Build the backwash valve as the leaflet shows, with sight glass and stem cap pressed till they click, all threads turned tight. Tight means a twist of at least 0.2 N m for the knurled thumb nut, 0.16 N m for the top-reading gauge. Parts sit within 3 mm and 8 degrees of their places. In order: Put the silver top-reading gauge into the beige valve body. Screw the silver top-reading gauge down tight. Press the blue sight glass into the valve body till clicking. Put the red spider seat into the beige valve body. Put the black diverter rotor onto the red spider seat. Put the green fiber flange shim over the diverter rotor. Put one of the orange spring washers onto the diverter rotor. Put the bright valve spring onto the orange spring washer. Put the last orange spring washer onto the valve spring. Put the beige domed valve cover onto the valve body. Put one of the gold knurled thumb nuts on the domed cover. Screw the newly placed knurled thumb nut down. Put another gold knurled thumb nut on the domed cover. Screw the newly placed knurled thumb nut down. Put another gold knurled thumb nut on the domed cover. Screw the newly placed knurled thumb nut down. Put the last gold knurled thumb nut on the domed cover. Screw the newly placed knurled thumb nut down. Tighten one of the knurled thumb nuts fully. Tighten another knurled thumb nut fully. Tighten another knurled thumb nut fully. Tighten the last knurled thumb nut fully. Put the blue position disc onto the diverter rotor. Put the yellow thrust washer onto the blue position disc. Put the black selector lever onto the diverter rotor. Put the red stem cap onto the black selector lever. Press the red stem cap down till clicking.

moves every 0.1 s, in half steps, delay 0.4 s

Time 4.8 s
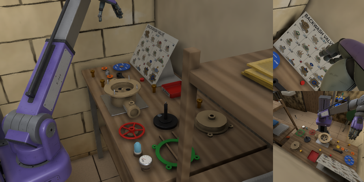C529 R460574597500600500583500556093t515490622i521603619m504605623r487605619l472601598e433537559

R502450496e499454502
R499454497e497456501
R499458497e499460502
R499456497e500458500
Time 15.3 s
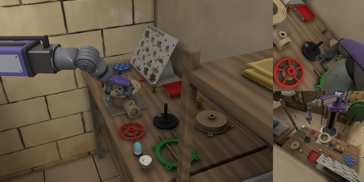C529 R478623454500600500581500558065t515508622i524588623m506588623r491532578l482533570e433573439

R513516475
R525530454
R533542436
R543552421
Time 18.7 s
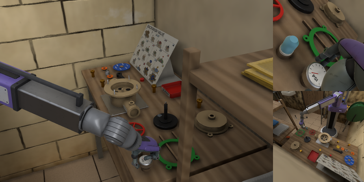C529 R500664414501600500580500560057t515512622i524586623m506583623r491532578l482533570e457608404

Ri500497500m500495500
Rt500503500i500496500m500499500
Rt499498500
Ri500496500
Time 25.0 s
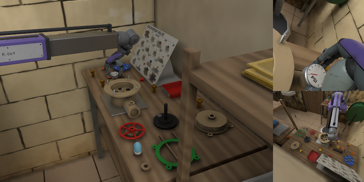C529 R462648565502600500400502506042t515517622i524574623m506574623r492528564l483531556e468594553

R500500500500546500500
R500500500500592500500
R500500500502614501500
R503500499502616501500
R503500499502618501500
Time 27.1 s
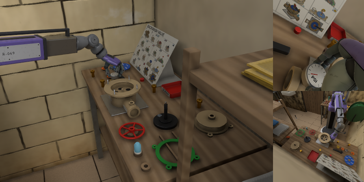C529 R463648565498600501599502487042t515517622i524573623m506574623r492528564l483531556e419594549

R497500497498618499500
R497500497497620501500
R497500497497616503500
R497500497497584503500
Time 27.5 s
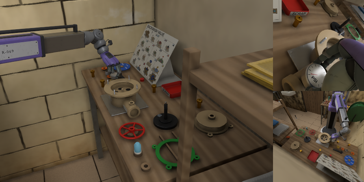C529 R463648564500600501559501419042t514517622i524573623m506574623r492528564l483531556e429594567

R499498497497542503500
hold
hold
Rt505531491i498482497m500484495
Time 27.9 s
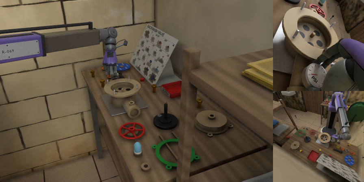C529 R463649564501600501482501402042t514517622i524573623m506574623r492528564l483531556e447595574

Rt502514497i499492499m500493498r500500499
R499496497t499500500i500501500m500501500r500500499l500500499
R499492497498498499500t500499500r499500500l500500499
R499488497r499500500l500500501
R499488497500492500500t500500499i500501500m500501500r500500501l500500501
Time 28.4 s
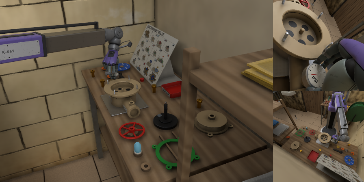C529 R463648564500600500473500404043t514516622i524574623m506575623r492528564l483531556e448595574

R499492497500454500500t500499500i500502500m500502500r501500500
R501496498500412500500t500496500i500506500m500506500r500500502l500500502
R499496497500388500500t501493500i500508500m500508500r500500503l500500504
R502498496500382500500t501496500r499502509l500500507
R501498498500382500500t501500500l500501510
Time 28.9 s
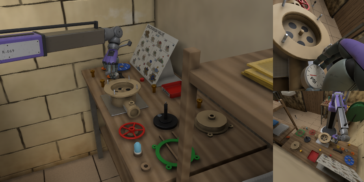C529 R463647564500600500478500402047t514514622i524576623m506576623r492528565l483531556e445593574

R501498498501380498500r500501505l500500505
R501498498501380498500r500501503l500500503
R501498498501380498500r500501503l500501502
R501498498503380499500r500501503l500501505
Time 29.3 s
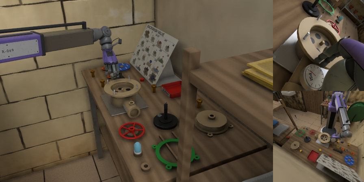C529 R463647564499600500552500414060t514509622i524583623m506584623r491529571l482531561e427593566

R498496499503380499500l500501505
R499496497503384499500l500501502
R501496498503388499500l500500502
R501496498504392500500
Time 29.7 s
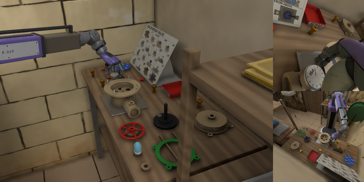C529 R463647565499600499598501480059t515511622i524584623m506585623r491531576l482532566e418593547

R501496498504392500500
R501496498504388500500
R501498498504384502500
R500498500504382502500
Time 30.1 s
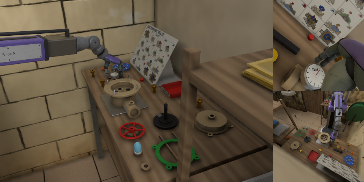C529 R463647565499600498582502557059t515511622i524584623m506585623r491531578l482532570e424592530

R500496500502382501500
R501496498502380501500
R501496498501380503500
R501496498501380503500
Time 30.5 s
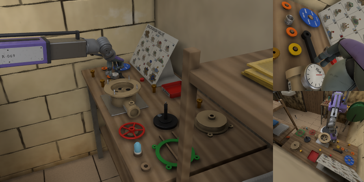C529 R463647565500600499518501598059t515511622i524584623m506585623r491531578l482532570e443593525

R499498497499380502500
R498502499499380502500
R498510499498380504500
R498510499498410504500
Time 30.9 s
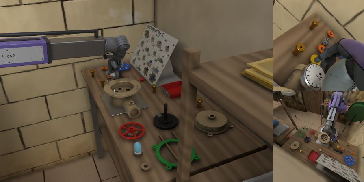C529 R463647565501600500439501580059t515511622i524584623m506585623r491531578l482532571e462593535

R501504498499456502500
hold
hold
hold
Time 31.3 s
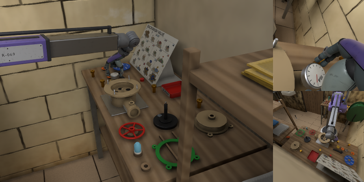C529 R463649565501600501400500510059t515511622i524584623m506585623r491531578l482532571e470595553

Rt500502500i500499500m500497500
Rt500505500i500496500m500495500
Rm500494500
Ri500496500m500494500
Rt500502500i500496500m500494499
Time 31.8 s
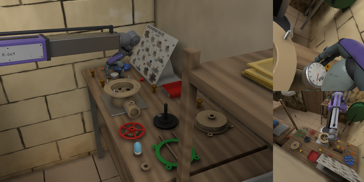C529 R463649565500600500400500499058t515511622i524584623m506584623r491531578l482532571e470595554

Ri500495500m500494499
Rt500502500i500495500m500499500
R499498497t500503500i499500500
Rt500505499i499496500m500496499
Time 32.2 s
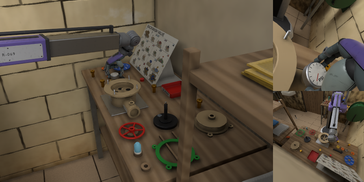C529 R463649565500600500400500499047t515516622i524578623m506577623r491531578l482532571e470595554

Rt501518496i499489499m500489497r500499496l501500497
Rt503529491i499482497m499483494l502499496
Rt503531490i498481497m499482494r500499496
R499498497500510500500t503533489i498480496m499480494r500499496l502499496
R499498497500550500500m500481494r500499496l501499496
R501498498500592500500r500499496l501499496
R501498498500614500500r500499496l501499496
R501498498501618498500r500499496l501500497
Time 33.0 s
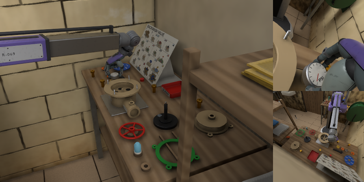C529 R463649565500600500400500500042t515518622i524576623m505575623r492530575l483531567e470595554

R501498498501620498500r500499496
R501498498503620499500r500499496l500501498
R502498496503620499500
R500498496501620498500r500500496l500501498
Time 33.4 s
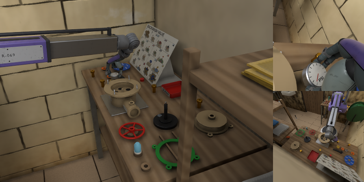C529 R463649565500600499418501558042t514518622i525575623m506574623r492529571l484530561e464595537

R500498496501618498500
R500498496501618498500
R500498496501614498500
R499498497499610497500t504533488r500501497
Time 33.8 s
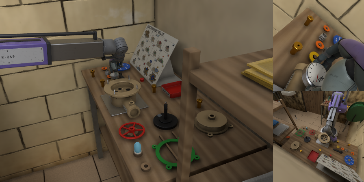C529 R463649565499600499489501599042t515518622i525575623m506574623r492528567l483530558e446595525

R499500497499608497500
R499498497499608497500
R497498497499610497500
R499498497497616497500
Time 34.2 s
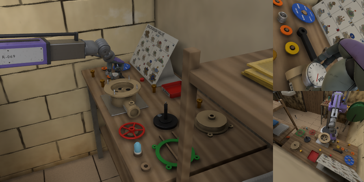C529 R463649565499600500564501577042t515518622i525575623m506574623r492528565l483531557e427594528

R499498497496618498500
R499498497498620499500
R499498497498620499500
R498498499497620501500
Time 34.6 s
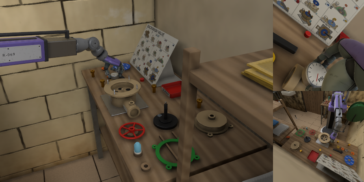C529 R463649564499600501599501510042t515518622i525575623m506574623r492529564l483531557e417594543

R498498499497620501500
R498498499497620501500
R500498500497618501500
R500498500499618502500
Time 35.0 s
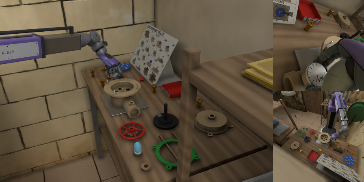C529 R463649564500600501575500434042t515518622i525575623m506574623r492529564l483531557e424595563

R501496498499586502500
R501496498498542504500
hold
hold
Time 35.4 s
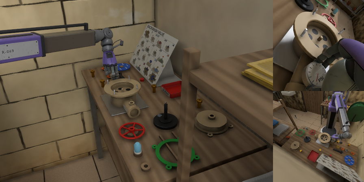C529 R463649564501600500501500400042t515518622i525575623m506574623r492529564l483531557e443595574

Rt504530491i497483497m500484495
R499496497500498500500t502514497i499492499m500493498r500500499
R499494497t500499500i501500500m500501500r500500501
R499490497i500501500r499500500
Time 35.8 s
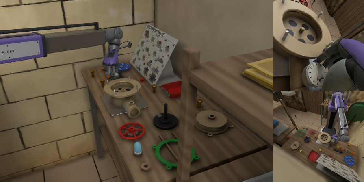C529 R463649565500600500473500404042t514518622i525575623m506574623r492529564l483531557e448596575

R499486497i500501500m500501500r500500499
R499486497500492500500t500500499r500500499
R499492497500454500500t500499500i500502500m500501500
R499496497500412500500t500495500i500505500m500506500r500500502l500500502
R499498497500388500500t500493500i499508500m500510499r499500503
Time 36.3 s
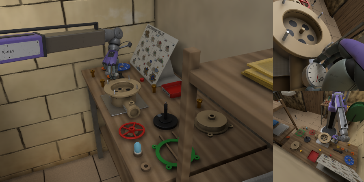C529 R463648564500600500473500404046t514516622i525576623m506576623r492529565l483531557e448595575

R500498496500382500500t501495500i499506500m501508500r499501509l500500509
R500498496500380500500t501499500i499503500m501503500l500500506
R502498496501380498500l500501509
R501496498501380498500t500502500r500501503
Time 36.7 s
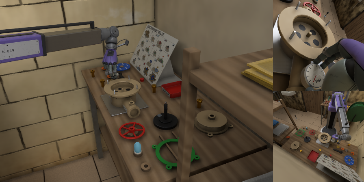C529 R463647564500600500513500401052t514513622i525580623m506580623r493529566l483531558e436594572

R499498497501380498500m500499500r500501503l500501505
R499498497503380499500r500501503
R499498497503382499500
R502496496503384499500l500501502
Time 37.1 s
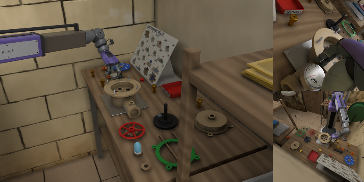C529 R463647564499600500582500442060t515510622i524584623m507585623r492530574l483531566e420593557

R502496496503388499500
R502496496503392499500
R501498498504392500500
R503498499504390502500
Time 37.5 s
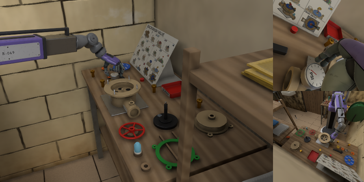C529 R463648565499600499598501522058t515511622i524584623m507584623r492531578l482532569e419593537

R503496499504384502500
R502496501502382501500
R500496500502382501500
R500496500501380503500
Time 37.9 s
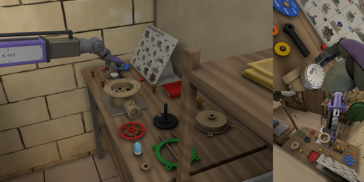C529 R463647565500600499556501583058t515511622i524584623m507584623r492531578l482532570e432593525

R499496497501380503500
R499498497501380503500
R498498499501380503500
R498502499498380504500
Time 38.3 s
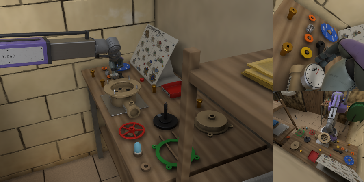C529 R463647565501600499477501597058t515511622i524584623m507584623r492531578l482532570e453593528

R499510497498380504500
R498510499499410502500
R500504500499456502500
hold
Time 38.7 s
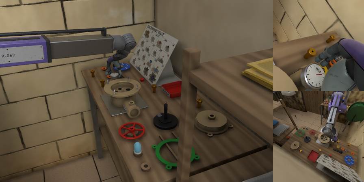C529 R463647565501600501412501548058t515511622i524584623m507584623r492531578l482532570e468594544

hold
Rt500499500
R499498497t500503500i500497500m500496500
Rt500504500i500496500m500495500
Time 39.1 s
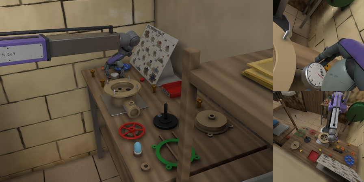C529 R463649565500600500400500499058t515511622i524584623m507584623r492531578l482532570e470595555

Ri500496500m500495500
Rt500503500i500496500m500495500
R499498497500498500500i500496500m500495500
Rt500502500i500495500m500495500
R499498497500500500500t500498500i500495500m500499500
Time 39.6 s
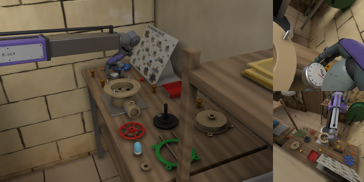C529 R463649565500600500400500499052t515514622i524581623m506581623r492531578l482532570e470595555

Ri500495500
Rt500507499m500495499r500500499
R501498498t501521496i499490499m499489497r500499496l501499497
Rt503532491i498484497m499483495l501499496
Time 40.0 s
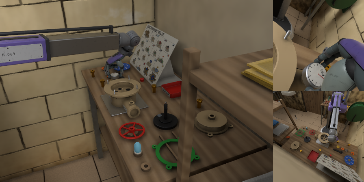C529 R462649565500600500400500499047t515514622i524576623m506576623r492531578l482532570e470595555

Rt503532490i498482496m499482494r500499496l502499496
R499498497500528500500t503532490i498480496m500480494r500499496l502499496
R501498498501574498500r500499496l501499496
R501498498501606498500m500481494r500499496l501499496
R501498498500618500500r500499496l501499496
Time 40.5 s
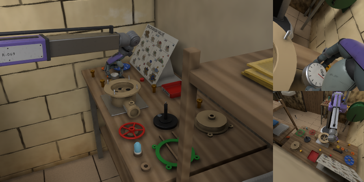C529 R463649565500600500400500499043t515518622i524575623m506575623r492530575l483531567e470596555

R502500496502620501500r500499496l501500497
R502500496503620499500
R502500496501618498500t504533489r500499496l500501499
R500500496501620498500
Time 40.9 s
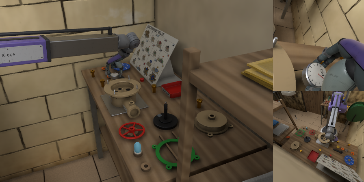C529 R463649565500600499413501549042t515518622i524575623m507575623r492529571l484530562e466595540

R500500496501620498500r500500496l500501499
R500500496501620498500
R500500496501616498500
R500500496499612497500
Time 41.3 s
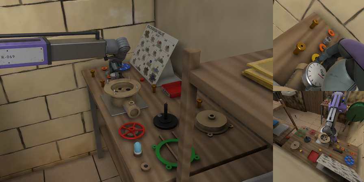C529 R463649565499600499478501598042t515517622i524575623m507574623r492528568l484530559e449595526

R497500497499608497500r500500497l500500499
R497500497499608497500
R497500497499610497500
R499500497499614497500
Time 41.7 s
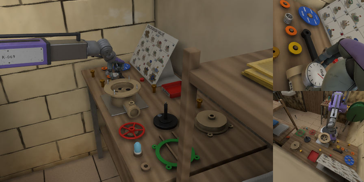C529 R463649565499600500557501582042t516518622i524575623m507574623r492528566l483531557e429594527

R499500497499618497500
R499500497498620499500
R499500497498620499500
R498500499498620499500
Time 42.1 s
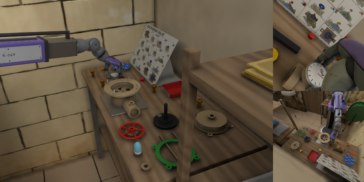C529 R463649564499600500598501521042t516518622i524575623m507574623r492528564l483531556e418595541

R498498499497618501500
R498498499497620501500
R498500499497620501500
R500500500499620502500
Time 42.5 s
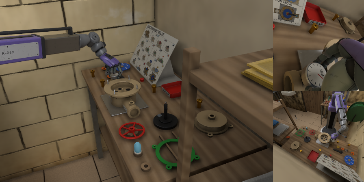C529 R463649564500600501581501442042t516517622i524575623m507574623r492528564l483531556e422595561

R500498500499606502500
R500498500499564502500
R501498498
hold
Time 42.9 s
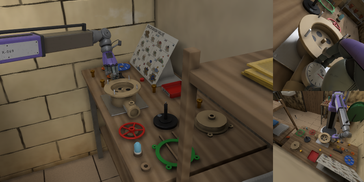C529 R462649564501600501511500401042t516517622i524575623m507574623r492528564l483531556e441595574

hold
Rt502522494i499488498m499488496
Rt500505499i500497499m500497499r500500499
R499494497t500499500i500501500m500501500r500501500
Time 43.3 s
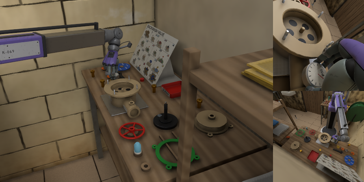C529 R462649565500600500473500404042t515517622i524575623m507574623r492528564l483531556e448596575

R499490497500498500500r499500500
R499488497t500499500i500501500m500501500r500499500
R499488497500490500500r500500499
R499492497500452500500t500497500i500503500m500503500r500500499
R499494497500410500500t501494500i500506500m500506500r500501505l500499504
R499496497500384500500i500507500m500507500l500500509
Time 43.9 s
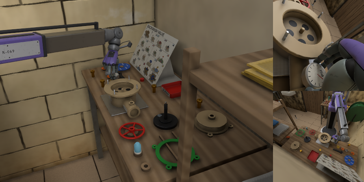C529 R463648564500600500474500404047t514515622i524577623m506577623r492528565l483531556e448595575

R500498496500376500500t500498500r500500506l500500506
R500498496501374498500r499502507l499501508
R502498496501374498500i499500500r499502506
R502498496501376498500t500501500r499502505l500501505
